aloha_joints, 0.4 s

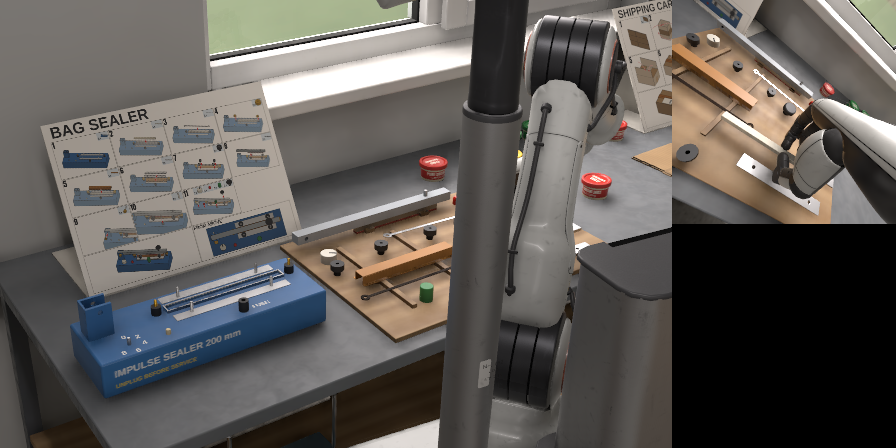R joints 46 20 104 24 51 -93, 518 -339 46, -11 -2 -99, 98 15 -11, 0, tips 25 52 154, 26 80 157, 9 62 90, -14 59 80, -31 59 73. Torso joints 388. Base. Camera -729 631 887, 80 -39 -47, -43 -90 1
[0.809, 0.344, 1.822, 0.419, 0.884, -1.622, 0.00, 0.025, 0.052, 0.154, 0.026, 0.080, 0.157, 0.009, 0.062, 0.090, -0.014, 0.059, 0.080, -0.031, 0.059, 0.073, 0.388, 0.000, 0.000, 0.000]

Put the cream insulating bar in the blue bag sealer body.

[0.766, 0.275, 1.889, 0.426, 0.860, -1.577, 0.00, 0.025, 0.057, 0.151, 0.027, 0.073, 0.153, 0.009, 0.063, 0.089, -0.015, 0.060, 0.080, -0.030, 0.059, 0.073, 0.389, 0.000, 0.000, 0.000]
